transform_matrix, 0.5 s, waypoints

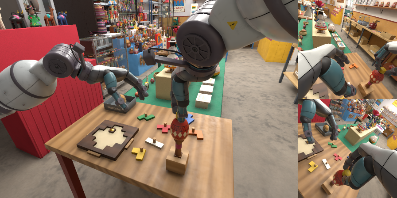R 652 -232 224, 0 0 -100, 90 43 0, 20, tips 22 36 153, 34 76 154, 9 77 154. L 666 -60 220, -6 -70 -71, -100 8 0, 78, tips 22 -8 154, 34 -107 155, 9 -107 155. Base. Camera 275 -347 470, 77 45 -46, 48 -87 -4
right matrix: -0.431 0.902 0.002 0.652 0.902 0.431 0.000 -0.232 -0.001 0.002 -1.000 0.224; gripper: 0.020; thumb: 0.022 0.036 0.153; index: 0.034 0.076 0.154; middle: 0.009 0.077 0.154
left matrix: -0.054 -0.997 -0.058 0.666 -0.709 0.079 -0.701 -0.060 0.703 0.003 -0.711 0.220; gripper: 0.078; thumb: 0.022 -0.008 0.154; index: 0.034 -0.107 0.155; middle: 0.009 -0.107 0.155
base: 0.000 0.000 0.000

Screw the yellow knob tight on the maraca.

right matrix: -0.431 0.902 0.003 0.652 0.902 0.431 0.000 -0.232 -0.001 0.003 -1.000 0.225; gripper: 0.003; thumb: 0.024 0.051 0.149; index: 0.032 0.068 0.153; middle: 0.008 0.069 0.151
